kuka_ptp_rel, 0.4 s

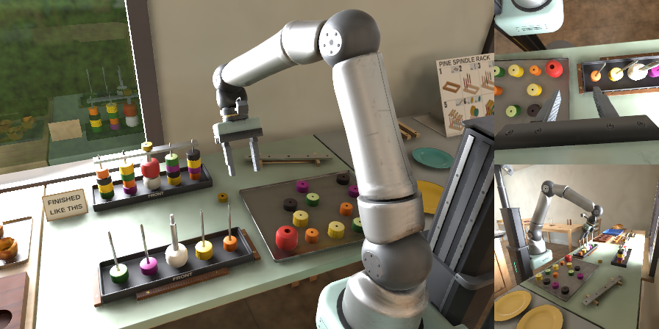R joints 86 25 14 97 3 87 18, 177 -390 197, 0 50 -87, 100 0 0, 55. Torso joints 470. Base. Camera 467 358 718, -31 -79 -53, -93 36 1

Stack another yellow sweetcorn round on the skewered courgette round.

PTP_REL {A1 6.42, A2 -0.21, A3 -3.65, A4 9.54, A5 -3.37, A6 -8.52, A7 -8.96}
